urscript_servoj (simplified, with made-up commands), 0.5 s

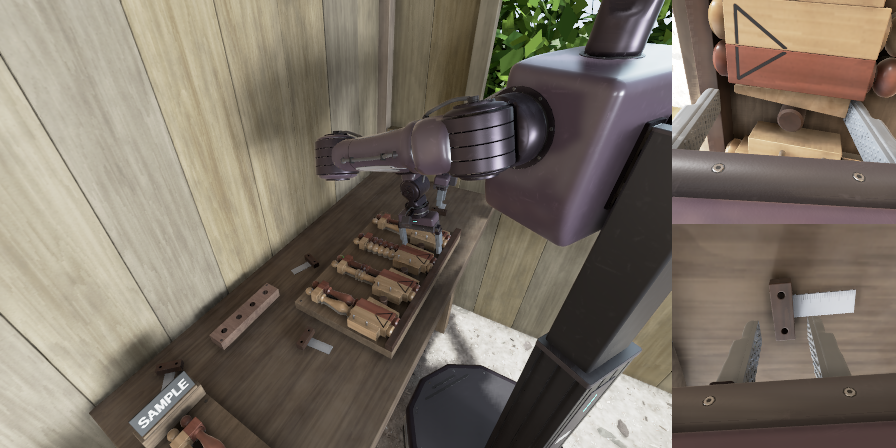R joints 86 22 -126 71 -52 7 -73, 541 -176 861, 1 0 -100, 58 -81 0, 38. L joints 70 26 -105 96 -66 -9 97, 360 53 863, -16 -10 -98, 86 47 -19, 103. Torso joints 846. Base. Camera -259 608 1546, 74 -32 -59, -43 -90 -6
right: servoj([1.5011, 0.3872, -2.2042, 1.2356, -0.9160, 0.1307, -1.2719])
right: rq_move(167)
left: servoj([1.2234, 0.4474, -1.8293, 1.6690, -1.1570, -0.1655, 1.6913])
left: rq_move(16)
set_torso([0.846])
set_base([0.000, 0.000, 0.0000])

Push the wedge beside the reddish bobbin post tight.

right: servoj([1.5019, 0.3889, -2.2040, 1.2383, -0.9159, 0.1296, -1.2712])
left: servoj([1.2112, 0.4441, -1.8293, 1.6807, -1.1549, -0.1657, 1.7034])
left: rq_move(20)
